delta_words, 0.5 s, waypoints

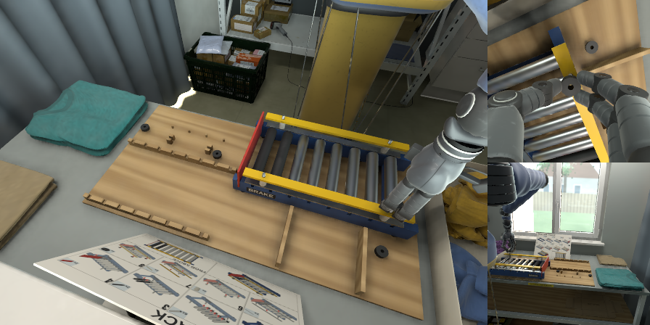R 349 499 257, 0 100 -2, -69 -1 -73, 18, tips 0 -20 176, 15 20 178, -15 19 177. Base. Camera 653, 0 81 59, 100 0 0

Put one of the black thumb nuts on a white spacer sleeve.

R right 2 down 17 near 3 tipnear 1 ccw 1 close 15t500518493i500484494m500487495 B500500500
